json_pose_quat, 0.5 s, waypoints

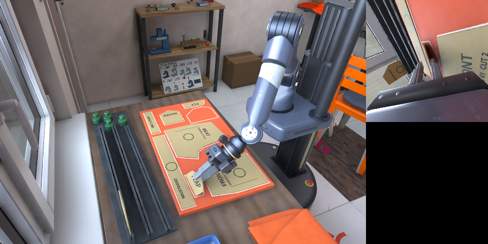R 590 293 780, 78 -1 -63, -63 2 -78, 22. Base. Camera 846 807 1450, -29 -74 -61, -93 36 0
{"arm": {"position": [0.590, 0.293, 0.780], "rotation": [0.304, -0.631, 0.645, -0.307], "gripper": 0.022}, "base": [0.000, 0.000, 0.000]}

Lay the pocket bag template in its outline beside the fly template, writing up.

{"arm": {"position": [0.553, 0.293, 0.800], "rotation": [0.304, -0.632, 0.644, -0.307]}}
